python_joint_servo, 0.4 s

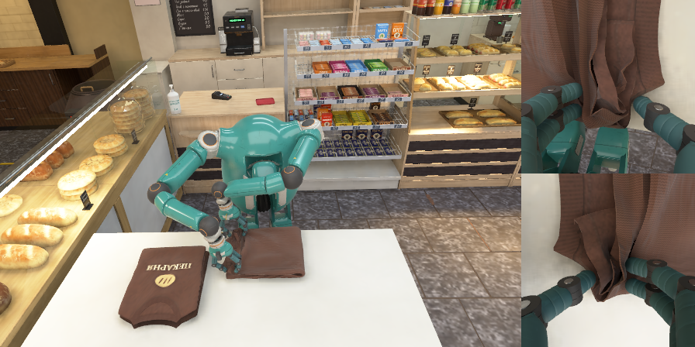R joints 62 56 -56 94 84 -79 -33, 478 -196 867, 0 22 -98, 18 96 22, 28, tips 0 -21 143, 12 24 145, -12 25 145. L joints 95 -5 -84 82 -98 92 6, 272 -157 865, 7 20 -98, -16 -96 -21, 50, tips 0 34 145, 12 -33 147, -12 -34 147. Torso joints 486. Base. Camera 1441 -141 1910, -84 8 -54, 13 99 -5
right.servo_j([1.087, 0.985, -0.981, 1.646, 1.474, -1.381, -0.576])
right.gripper.move(0.028)
right.move_thumb(0.000, -0.021, 0.143)
right.move_index(0.012, 0.024, 0.145)
right.move_middle(-0.012, 0.025, 0.145)
left.servo_j([1.664, -0.084, -1.461, 1.426, -1.704, 1.611, 0.108])
left.gripper.move(0.050)
left.move_thumb(0.000, 0.034, 0.145)
left.move_index(0.012, -0.033, 0.147)
left.move_middle(-0.012, -0.034, 0.147)
torso.move(0.486)
base.move(0.000, 0.000, 0.000)

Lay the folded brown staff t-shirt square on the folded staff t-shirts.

right.servo_j([1.088, 0.984, -0.985, 1.643, 1.469, -1.384, -0.577])
right.gripper.move(0.000)
right.move_thumb(0.000, 0.004, 0.133)
right.move_index(0.012, 0.002, 0.139)
right.move_middle(-0.012, 0.002, 0.138)
left.servo_j([1.661, -0.084, -1.462, 1.427, -1.709, 1.603, 0.109])
left.gripper.move(0.000)
left.move_thumb(0.000, -0.001, 0.134)
left.move_index(0.012, -0.005, 0.139)
left.move_middle(-0.012, -0.005, 0.140)
